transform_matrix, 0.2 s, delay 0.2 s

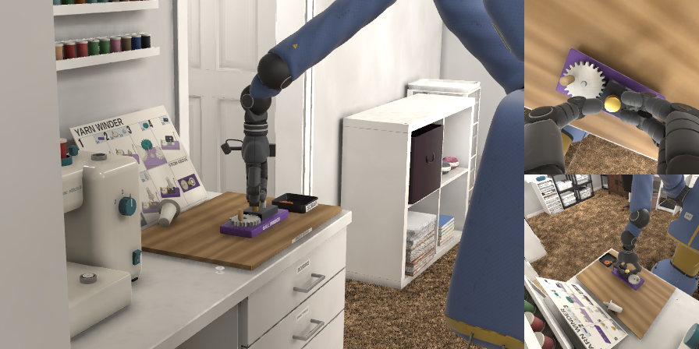R 771 24 854, 0 0 -100, 61 -79 0, 26, tips 0 -25 158, 15 23 160, -15 23 160. Camera -576 1587 1426, 63 -74 -23, -76 -65 0
matrix: 0.793 0.609 0.000 0.771 0.609 -0.793 0.002 0.024 0.001 -0.001 -1.000 0.854; gripper: 0.026; thumb: 0.000 -0.025 0.158; index: 0.015 0.023 0.160; middle: -0.015 0.023 0.160

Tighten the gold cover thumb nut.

matrix: 0.232 0.973 0.003 0.772 0.973 -0.232 0.000 0.025 0.001 0.003 -1.000 0.849; gripper: 0.016; thumb: 0.000 -0.021 0.158; index: 0.015 0.018 0.160; middle: -0.015 0.020 0.160
